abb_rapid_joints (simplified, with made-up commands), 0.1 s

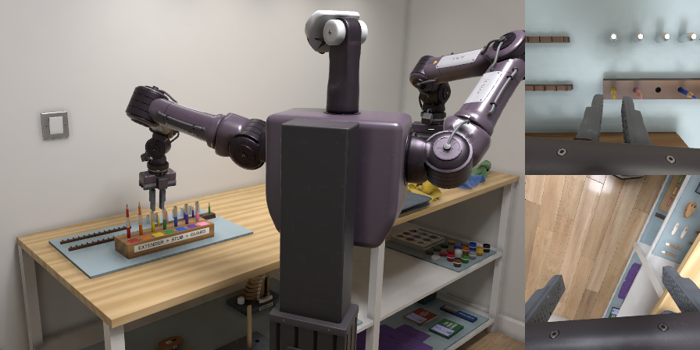R joints 142 25 -129 98 -72 43 154, 491 -149 278, 0 0 -100, 0 100 0, 110. L joints 21 108 -44 82 -63 14 -45, 325 686 94, 8 12 -99, 84 -54 0, 20. Torso joints 722. Base. Camera -1082 -291 621, 89 38 -24, 39 -92 0
T_ROB_R: MoveAbsJ [141.9,25.1,-128.9,97.9,-71.9,43.4,153.6], v10, fine, tool0;
T_ROB_R: g_MoveTo 110.0;
T_ROB_L: MoveAbsJ [20.5,107.7,-44.3,81.9,-63.2,13.6,-45.3], v10, fine, tool0;
T_ROB_L: g_MoveTo 20.1;
Set_torso [721.7];
Set_base [0.0,0.0,0.0];

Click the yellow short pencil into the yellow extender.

T_ROB_R: MoveAbsJ [142.0,25.2,-128.9,98.0,-71.9,43.4,153.6], v10, fine, tool0;
T_ROB_L: MoveAbsJ [20.0,106.9,-43.9,81.6,-62.7,12.9,-45.8], v80, fine, tool0;
Set_base [0.1,-0.1,0.0];
